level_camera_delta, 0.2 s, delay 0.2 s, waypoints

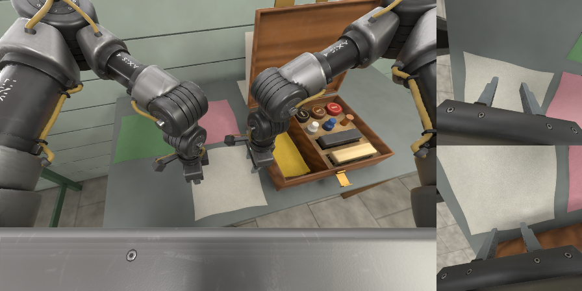R 114 502 252, 0 100 0, -20 0 98, 44. L -73 504 214, 0 100 -1, -20 1 98, 44. Base. Head 0 57. Camera 584, 0 84 54, 100 0 0

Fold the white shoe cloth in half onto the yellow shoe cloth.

R500550500500499500500 L500545500500499500500 B500500501
